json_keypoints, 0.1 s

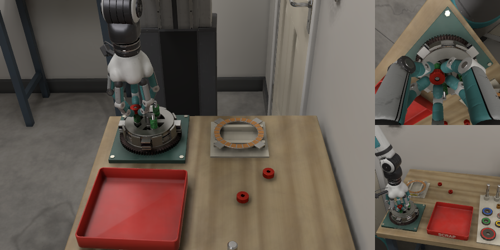R 477 -40 951, 0 0 -100, 16 99 0, 28, tips 0 -22 146, 21 -7 146, 13 18 146, -12 18 145, -21 -5 145. Base. Camera 1372 174 1562, -80 -8 -59, -7 100 -5
{"arm": {"points": [477.1, -40.0, 1070.9, 473.3, -63.6, 950.9, 480.8, -16.4, 950.9], "thumb": [0.0, -22.3, 145.8], "index": [21.5, -6.7, 146.1], "middle": [13.3, 17.5, 146.1], "ring": [-11.8, 17.9, 145.2], "little": [-20.6, -4.9, 145.0]}, "base": [0.0, 0.0, 0.000]}

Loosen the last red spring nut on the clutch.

{"arm": {"points": [477.5, -40.0, 1070.2, 463.1, -60.4, 950.2, 491.6, -19.8, 950.2], "thumb": [0.0, -22.1, 145.5], "index": [21.6, -7.1, 146.0], "middle": [14.3, 18.5, 147.0], "ring": [-13.3, 18.9, 146.2], "little": [-21.6, -6.4, 146.0]}, "base": [0.0, 0.1, 0.000]}
